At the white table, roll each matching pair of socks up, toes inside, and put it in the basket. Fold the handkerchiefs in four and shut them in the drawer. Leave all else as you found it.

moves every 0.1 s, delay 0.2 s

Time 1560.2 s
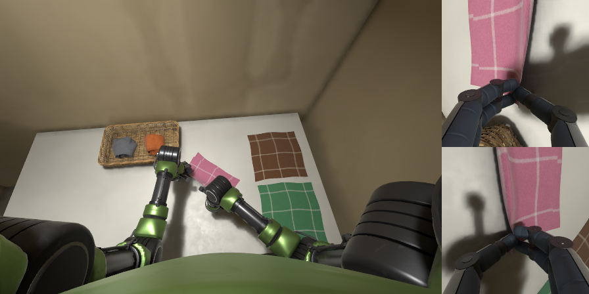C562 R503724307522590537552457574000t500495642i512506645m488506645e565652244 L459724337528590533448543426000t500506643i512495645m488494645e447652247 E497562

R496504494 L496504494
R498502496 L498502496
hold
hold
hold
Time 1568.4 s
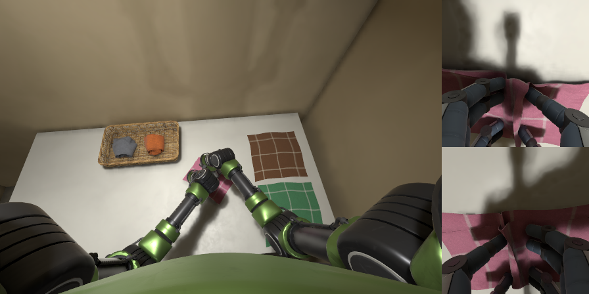C562 R489729338499600492583497445025t500480643i512522645m488522645e549651263 L478729322507600505417503555026t500521643i512478645m488477645e443652240 E497562

Rt500501500i500498500m500496499 Lt500495500i500504500m500506499
Rt500507498i500492498m500492497 Lt500490497i500508498m500510498
R501502498499500499500t500512496i500488497m500488497 L500502499499500499500t500487496i500510497m500511497
R501502498t500512496i500489497 Lt500489497i500510498m500510498
R500501499499500499500t500509497i500491498m500492498 Lt500492498i500508499m500507498
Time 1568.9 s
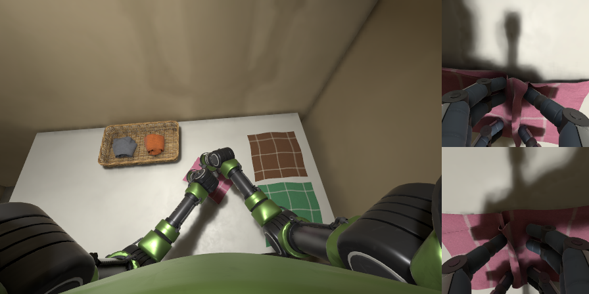C562 R489729338499600491584496445021t500482643i512521645m488520645e549651263 L478729322508600504417504555017t500516643i512481645m488482645e443652240 E497562

Rt500506499i500493499m500494499 Lt500494499i500506499m500506499
R500500499500500499500t500505499m500494499 L500500499500500499500t500495499i500506499m500505499
R500500499499500499500t500505499i500496499m500495499 L500500499499500499500t500495499m500506499
R500500499499500499500t500505499i500495499m500495499 L500500499499500499500t500495499i500506499m500506499
R500500499499500499500t500505499m500495499 L500500499499500499500
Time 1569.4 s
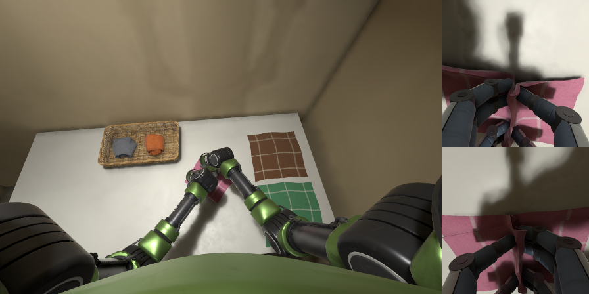C562 R489730338501600490584494445001t500493640i512511643m488510643e549651263 L478729322509599503417506555001t500507641i512489643m488490643e443652239 E497562

Rt500505499i500495499 Lt500494498i500507498m500507498
R501500499500500499500t500506498i500494498m500494498 L499501499500500499500t500493497
Li500507498
Ri500494498
Rm500494498
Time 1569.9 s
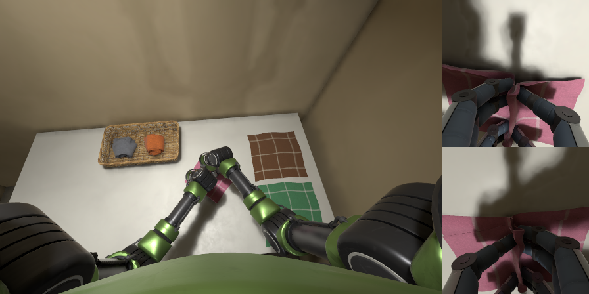C562 R489729338502599489583492446000t500494641i512510644m488509644e548651264 L478729322511599502417508555000t500508642i512490644m488491644e443652239 E497562

L500501499
Ri500493498 Lt500492497m500507497
Rt500507497
Rm500494498
Li500508498
hold
Li500508497m500508497
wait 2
R500500500
R500499500 L500499499
R500496499501500501500m500493498 L500496499501500501500
R500492499501500502500 L500493499501500502500
R501488499502500503500 L500489498502500503500
R501485499503500504500t500508497i500492497 L500485498503500504500
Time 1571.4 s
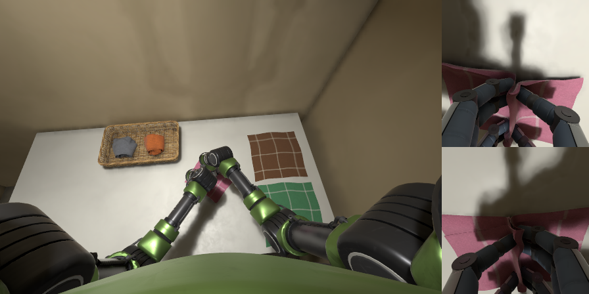C562 R489729338502599490584493446000t500494641i512510644m488508644e548651264 L478728322511599503417507555000t500508642i512490645m488491645e443652239 E497562

R501482499503500504500 L501482498503500504500
R501479499502500503500 L500479498502500504500
R501476499501500502500m500493497 L500476499
R500473500m500492497 L500473499
R500471500 L500471499
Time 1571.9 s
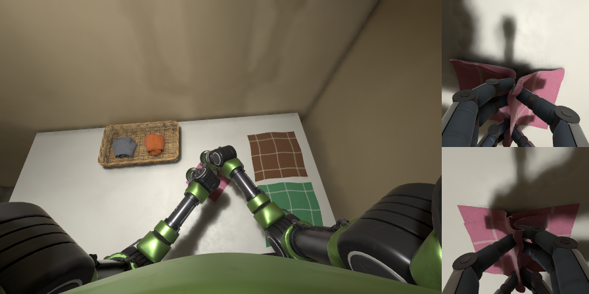C562 R489721338497600493584499445000t500494642i512510645m488508645e551652260 L478721322505600506416501555000t500508642i512490645m488491645e442652238 E497562

R500470500 L500470499
R501470499t500509496 L500470499
R501470499 L500470499
R501470499i500491497 L500470499
R500471499 L500471499
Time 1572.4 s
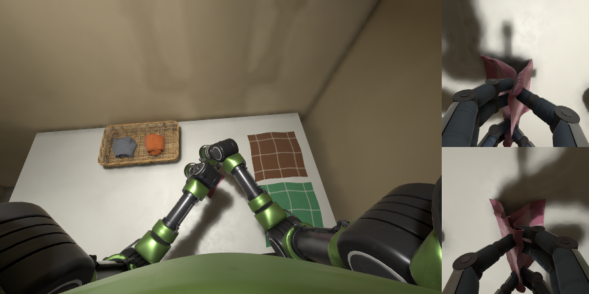C562 R489708338496600493584500446000t500494642i512510645m488508645e552652259 L478708322505600506416500555000t500508642i512490645m488491645e441652237 E497562

R500475500 L500475499
R500480500 L500480499
R500486499 L500487499
R500492499 L500492499
R500496499
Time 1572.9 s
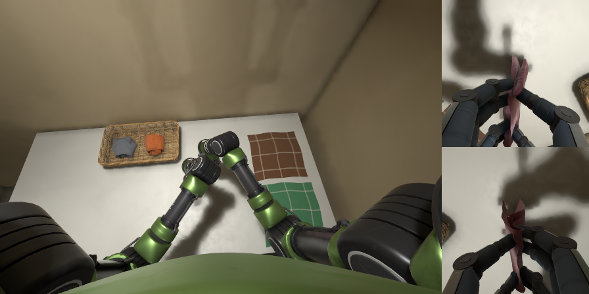C562 R489697338496600493584500445000t500494642i512509645m488508645e552652259 L478697322505600506416500555000t500508642i512490645m488491645e441652238 E497562

hold
hold
hold
hold
B498503504
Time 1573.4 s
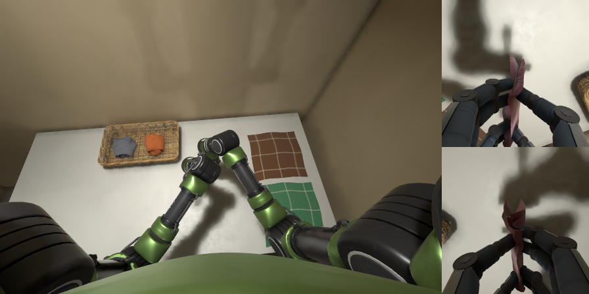C562 R489696338496600493584499445000t500494642i512509645m488508645e551652259 L478696322505600506417500555000t500508642i512490645m488491645e442652238 E497562

B495509512
B491517523
R497499498501500500500 L497499497 B486524532
B481531541
B478537549
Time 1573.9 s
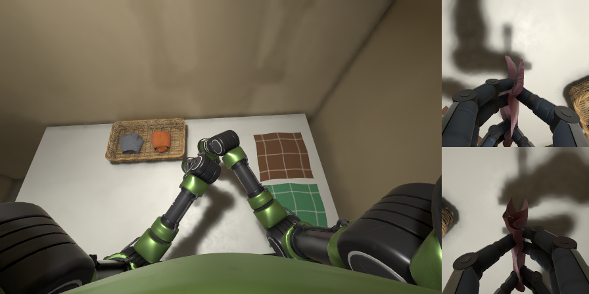C562 R488696337496600493584500445000t500494642i512509645m488508645e551652258 L477696321504600506416500555000t500508642i512490645m488491645e441652238 E497562

B475542557
B472546563
B468550569
B466553573
B465556577
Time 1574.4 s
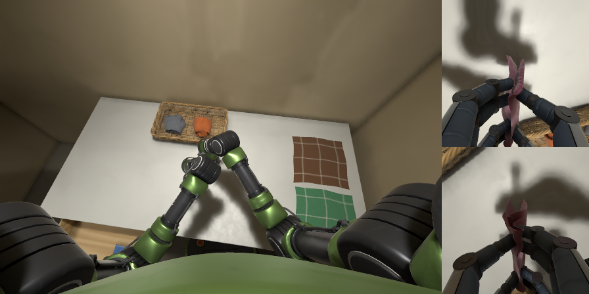C562 R488696337496600493584500445000t500494642i512509645m488508645e555652259 L478696321505600506416500555000t500508642i512490645m488491645e444652240 E497562

B464557579
B462558580
B462558580
R502499498 B464557579
B465554576
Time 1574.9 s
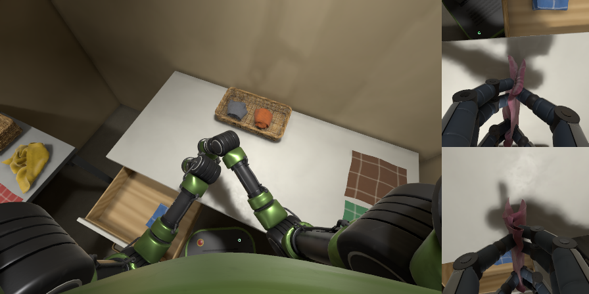C562 R489696337496600493584500445000t500494642i512509645m488508645e556652259 L478696321505600506417501555000t500508642i512490645m488491645e446652241 E497562

B467552572
B469549567
B472545561
B476539554
B480534547
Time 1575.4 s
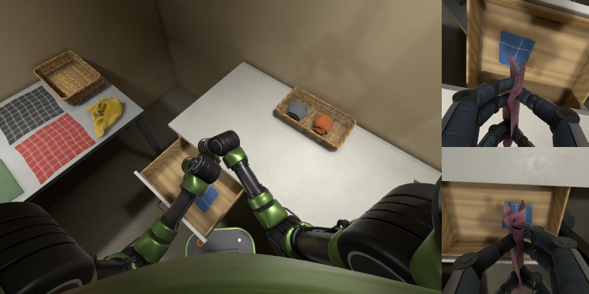C562 R489696337496600494584500445000t500494642i512509645m488508645e556652259 L479696321505600506417501555000t500508642i512490645m488491645e445652241 E497562

B484528539
B487522529
B492515519
B496507510
hold
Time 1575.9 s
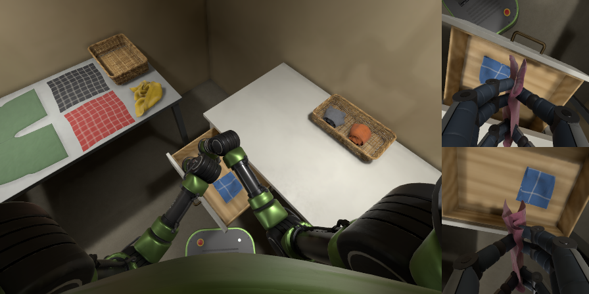C562 R490696338496600494584500445000t500494642i512509645m488508645e554652260 L479696322505600506417501555000t500508642i512490645m488491645e444652240 E497562

hold
hold
hold
hold
hold
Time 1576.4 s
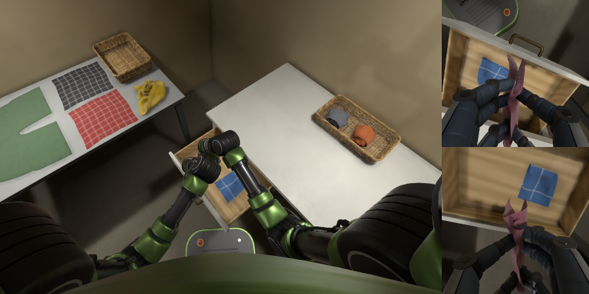C562 R488696337496600493584500445000t500494642i512509645m488508645e551652259 L478696321504600506417500555000t500508642i512490645m488491645e441652238 E497562

hold
hold
hold
hold
R500499500 L500499500
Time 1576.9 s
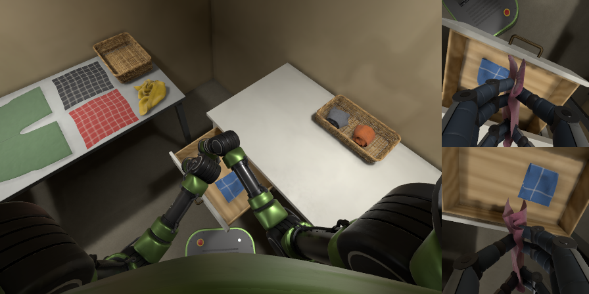C562 R489696338496600494584500445000t500494642i512509645m488508645e552652259 L478696322505600506417500555000t500508642i512490645m488491645e442652238 E497562

R500499502 L499499502500501500500
R500499508500502500500 L499499509500502500500
R500500515501503501500 L498500516501503501500
R500499523501505501500 L498500525501504501500
R500499529501506501500 L497499531501506501500
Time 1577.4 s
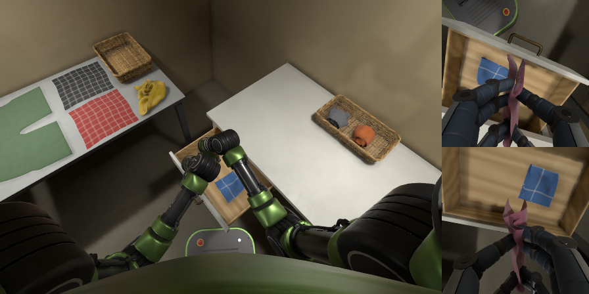C562 R489696340496600494583500444000t500494642i512509645m488508645e551652260 L478696324505600506417500556000t500508642i512490645m488491645e442652239 E497562

R500499532501507501500 L497499535501507501500
R500499534501507501500 L497498536502507501500
R500498534502507501500 L497499537502507501500
R500498534502507501500 L496499537502507501500
R500499533502507501500 L496499537502507502500
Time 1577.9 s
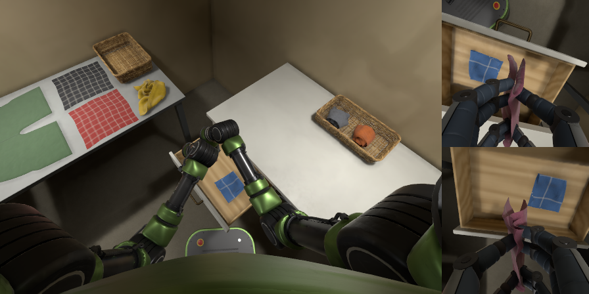C562 R488696353493600495577502437000t500494642i512509645m488507645e547650268 L476696338504600507423498564000t500508642i512490645m488491645e447652246 E497562

R500499534501507501500 L496498537502507502500
R500499534501507501500 L497498537502507501500
R500498534502507501500 L496498537502507501500
R500498533502507501500 L497499536501507501500
R500498532502507501500 L496498534501506501500
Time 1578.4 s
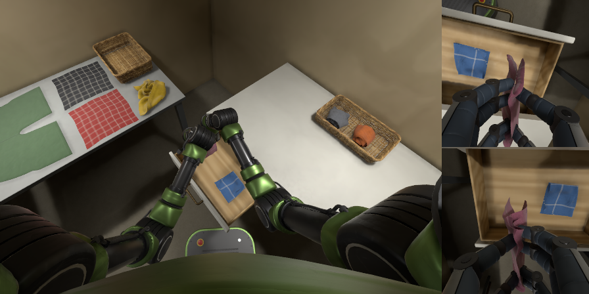C562 R488695369491600497570504429000t500494642i512509645m488507645e543647279 L475695356503600509431496572000t500508642i512490645m488491645e452651258 E497562

R500499527501506501500 L497498530502505501500
R500499522501505501500 L497499524502504501500
R500499514 L499499515501503501500
R500499507501502500500 L500499507
L500499502501501500500
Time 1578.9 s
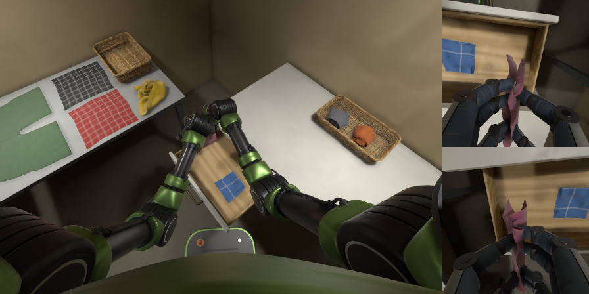C562 R488695382490599500563506422000t500494642i512509645m488507645e540643288 L473695370502599510437493578000t500508642i512490645m488491645e455649268 E497562

hold
R500499499
L500499499500500500500
hold
hold
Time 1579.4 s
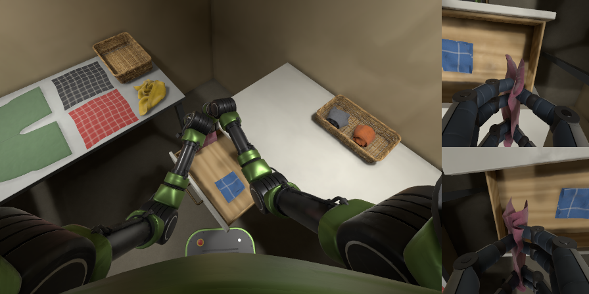C562 R488695383490599501562507422000t500494642i512509645m488507645e539642290 L473695371502599511438493578000t500508642i512490645m488491645e455649270 E497562

R500502499e500502502 L500502499e500503502
R500509499e500510501 L500509499e500510501
R500519499e500518501 L500518499e500518501
R501526499e500523501 L500526499e500523501
R501529499e500524501 L500529499e500525501
R501528499e500524501 L500528499e500525501
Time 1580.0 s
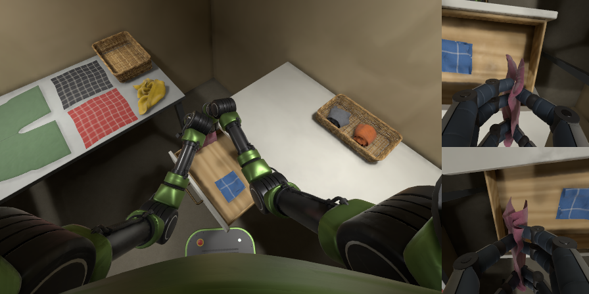C562 R488695383490599501562507422000t500494642i512509645m488507645e539642290 L473695371502599510438493578000t500508642i512490645m488491645e455648270 E497562

R500525499e500524501 L500525499e500525501
R500521499e500524502 L500521498e500525501
R500514499e500521502 L500514498e500521502
hold
hold
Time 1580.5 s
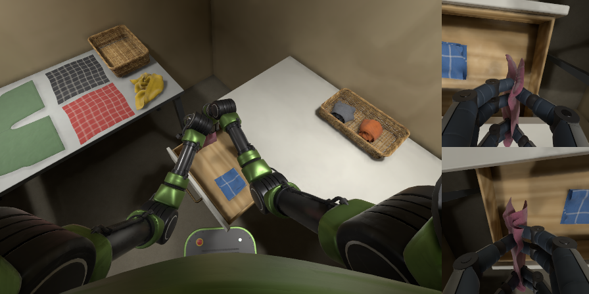C562 R488697383490599501562507422000t500494642i512509645m488507645e539642289 L473696371502599510438493578000t500508642i512490645m488491645e455648270 E497562

hold
hold
hold
hold
hold
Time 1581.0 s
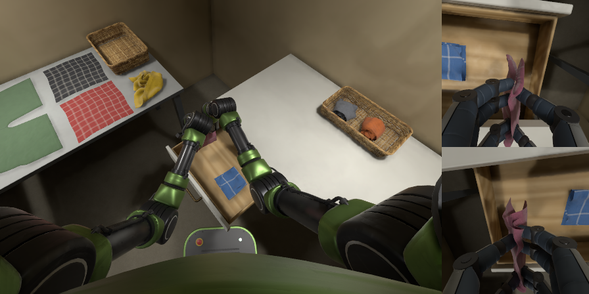C562 R488695383490599501562507422000t500494642i512509645m488507645e539642290 L473695371502599510438493578000t500508642i512490645m488491645e455648270 E497562

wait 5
L500500499
R501502499 L500502499
R501507498501500501500 L500507498
R502513497 L501512497501500501500
R502519496501500501500 L502519496
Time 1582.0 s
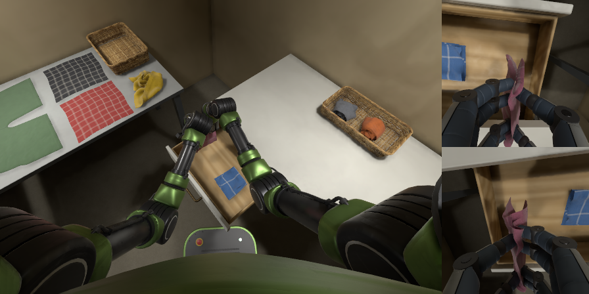C562 R488695383490599501562507422000t500494642i512509645m488507645e539642290 L473695371502599510438493578000t500508642i512490645m488491645e455648270 E497562

R503523496502500501500 L502524496502500501500
R503527496502500501500 L502527496502500501500
R503528496502500502500 L502528496502500502500
R503528495502500502500 L503528495502500502500
R504528495 L503528495
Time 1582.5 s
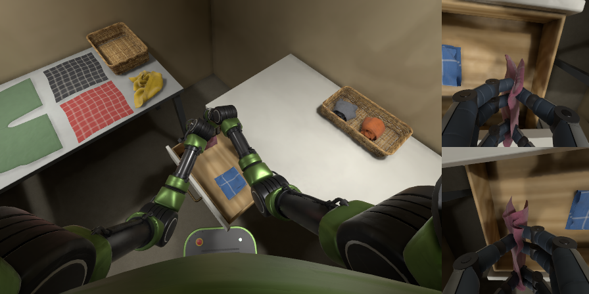C562 R489704382488599503562509422000t500494642i512509645m488507645e541643288 L474704370500599512438491578000t500508642i512490645m488491645e455649268 E497562

R504527494502500501500 L503528494502500501500
R504526494502500502500 L504526493503500501500
R507522490503500502500 L506522490503500502500
R510518487503500502500 L509518487503500502500
R513514483503500502500 L512514483503500502500
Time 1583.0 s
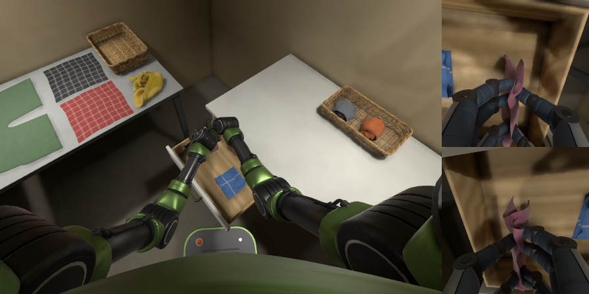C562 R490717380486599505562513422000t500494642i512509645m488507645e542644286 L475717368498599515438487578000t500508642i512490645m488491645e456649267 E497562

R514511481504500503500 L514511481503500502500
R515510480504500503500 L515510479503500503500
R516510479503500503500 L515510479503500503500
R516509480503500502500 L516509479504500503500
R516509479503500502500 L516508479504500502500
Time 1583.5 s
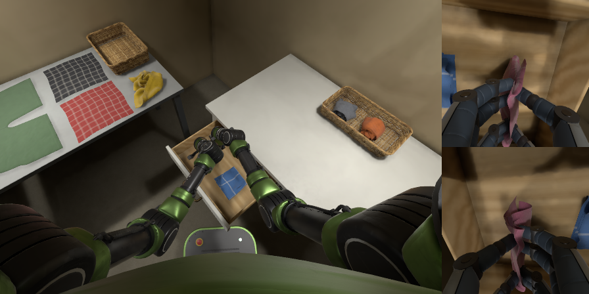C562 R495724373482598510561519423000t500494642i512509645m488507645e546648277 L480724362494598520439481577000t500508642i512490645m488491645e456650263 E497562

R516508479504500502500 L516508479503500502500
R517507478503500503500 L516507478503500502500
R517506479503500503500 L516506479503500502500
R516505479503500502500 L516506478503500502500
R516505479503500502500 L516506478503500502500
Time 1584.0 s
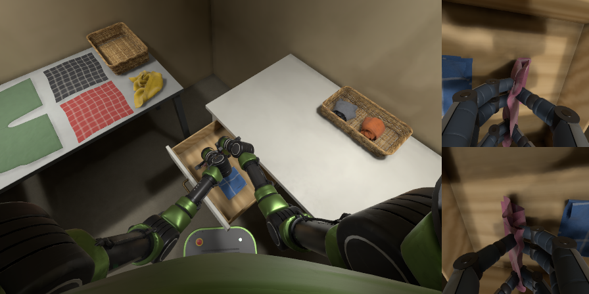C562 R503728364478596515560525424000t500494642i512509645m488507645e552651265 L488728353491596525440475576000t500508642i512490645m488491645e456651259 E497562

R516505479503500502500 L516506478503500503500
R516506479503500502500 L516505478i500508497
R516506479503500502500 L515506479502500502500
R515507480503500502500 L514506481502500502500
R513507482503500502500 L512507483503500502500t500491496
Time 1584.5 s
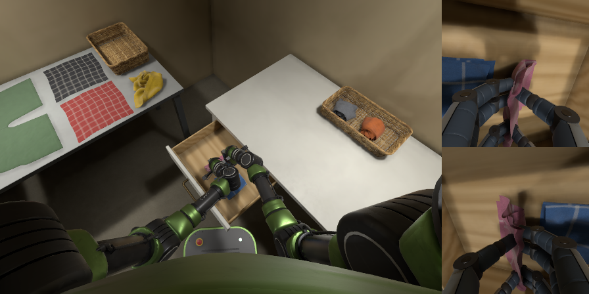C562 R510731355475595519559531425000t500494642i512509645m488507645e556652254 L495731343487595529441469574000t500508642i512490645m488491645e457651256 E497562

R511509486502500502500 L511508485
R509510488502500502500 L509510487502500501500
R508510490 L508510489502500501500
R508511490502501501500 L507511490
R508510490502500501500 L507510490501500501500
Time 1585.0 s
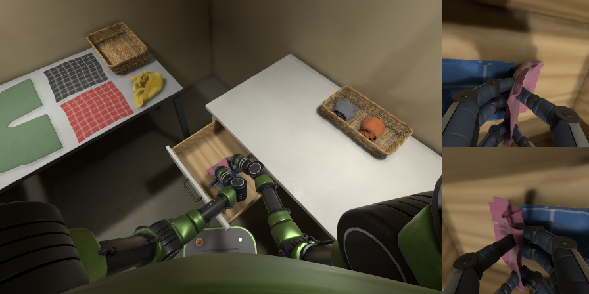C562 R515734348471593523558536427000t500494642i512509645m488507645e558652246 L500734337484593533442464573000t500508642i512490645m488491645e459651256 E497562

R507510490502500501500 L506510490501500501500
R506509492 L505509491501500501500
R504507493501500501500 L504507493501500501500
R503504496 L503504495
R502502497 L501502497
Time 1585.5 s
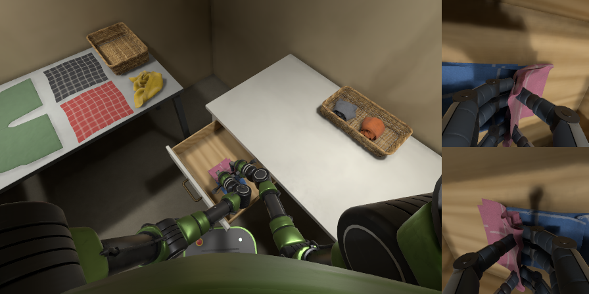C562 R519739344470592525557538428000t500494642i512509645m488507645e558652243 L503739332483592535443462572000t500508642i512490645m488491645e463650257 E497562

hold
R500500499
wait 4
R500499498 L500500498
R501499497 L501499497t500493497i500507498m500507498
R502499496t500505498i500494498m500495498 L502499496t500495498i500505498m500505498
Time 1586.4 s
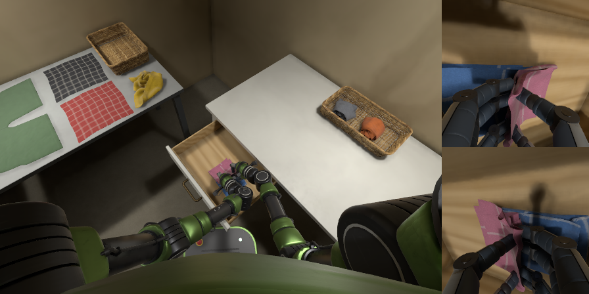C562 R519740343469592525557539428000t500494642i512509645m488507645e558652243 L504740331482592535443461572000t500508642i512490645m488491645e464650258 E497562

R503499496t500496501i500501500m500503500 L502499496t500496499i500504499m500504499
R503499496t500490503i500506501m500508501 L503499495t500499500i500502499m500502499
R503499496t500489503i500507501m500508501 L503498495t500505502i500496501m500496501
R503498495t500488502i500508501m500509501 L503498495t500511503i500492502m500491502
R503498494t500493501 L503498495m500492502
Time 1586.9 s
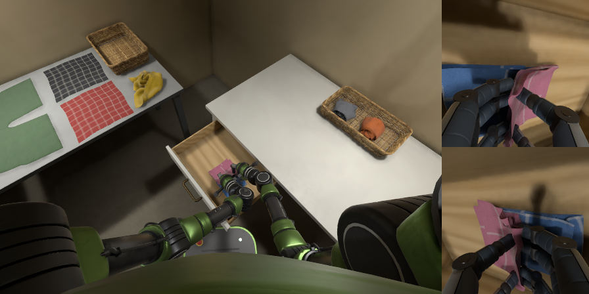C562 R521740342469592526557539428002t500491643i512510645m488510645e558652241 L505740330482592535443461572000t500508643i512490645m488491645e465650257 E497562

R504497493499500499500t500495500i500505500m500505500 L504497494499500499500t500510501i500492501m500492501
R505496492 L506496492t500505500m500495500
R505493492498500498500 L506494491498500498500
R505490493497500497500 L505491492497500498500
R504486494496500496500 L503486494496500497500
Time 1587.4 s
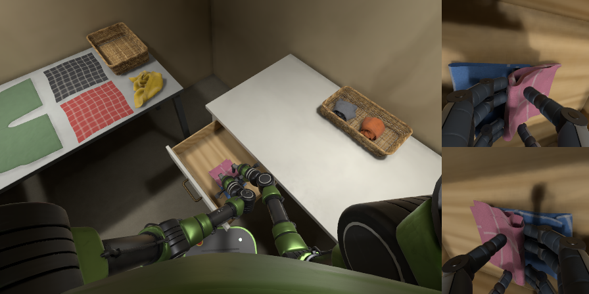C562 R522739339470592525557538428023t500479645i512519646m488519646e558652239 L507739328483592535443462572022t500521645i512481647m488481647e464650256 E497562

R503482495495500496500 L502481496495500496500
R501477497494500496500 L501477498494500495500
R499474500494500495500 L499474500494500495500
R496471503493500494500 L497471503493500494500
R495468506493500494500 L495468505493500494500
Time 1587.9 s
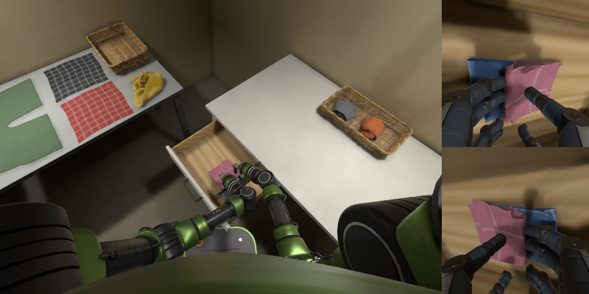C562 R524733337475595519559531425024t500479645i512520646m488520646e558651235 L509733325487595528441470575024t500521645i512480647m488480646e460651254 E497562

R494466508492500494500 L493466507492500494500
R493466508492500494500t500495500i500505500m500505500 L492467508492500494500t500504500i500496500m500496500
R493470507493500494500 L493471508493500495500t500505500i500495500m500495500
R494475506494501495500 L494476506495500496500
R496484504 L497484504497500498500
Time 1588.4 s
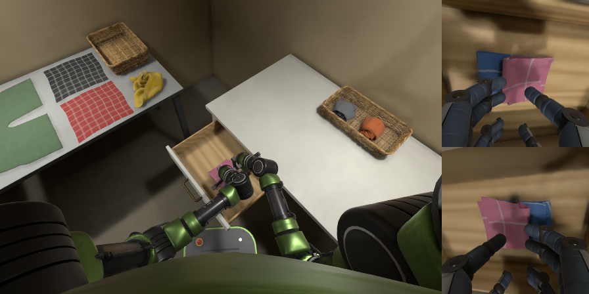C562 R523719340484598508562516423026t500478645i512521646m488521646e559651238 L507719328497598517439485577026t500522645i512479647m488479647e454652251 E497562

R498491502498500499500 L498491501
R499496500 L499496500
L499498500500500499500
hold
hold
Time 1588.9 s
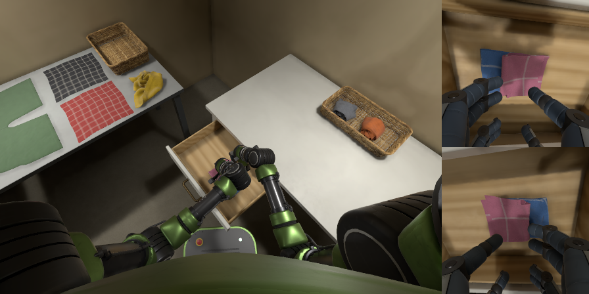C562 R521712341488599502562509422034t500474645i512525646m488525646e559652243 L506712329500599512438491578034t500526645i512475647m488475647e453652251 E497562

hold
R500499499 L500499499
R500495499e500495501 L500495499e501495501
R500487499e500487501 L500487499e501487501
R500478499e500479501 L500478499e501479501
R500471499e500475501 L500471499e501475500
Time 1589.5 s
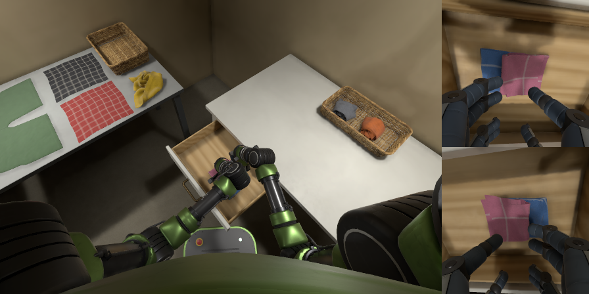C562 R521712341488599502562509422034t500474645i512525646m488525646e559652242 L506712330501599512438491578034t500526645i512475647m488475647e453652251 E497562

R500468499e500474501 L500468499e500474500
R499470499e500474501 L500470499e500474500
R499473499e500475501 L500473499e501474501
R499474499e500475501 L500475499e501475501
R500478500e500475501 L499478499e501475501
